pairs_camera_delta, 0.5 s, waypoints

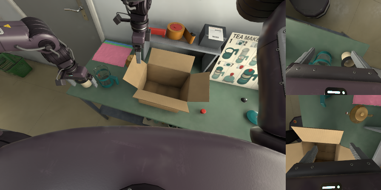R -12 -209 519, 0 46 89, 12 -88 46, 97. L -315 -58 565, 0 46 89, -100 -6 3, 110. Base. Camera 1435, 0 -46 -89

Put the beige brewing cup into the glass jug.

R: position x=+110 y=+13 z=-24 rotation rx=+0.2 ry=+3.4 rz=+7.2 grip=-60 | L: position x=-67 y=-62 z=+59 rotation rx=+0.2 ry=+7.3 rz=+14.8 | base forward=+0 left=+0 turn_left=+0.0
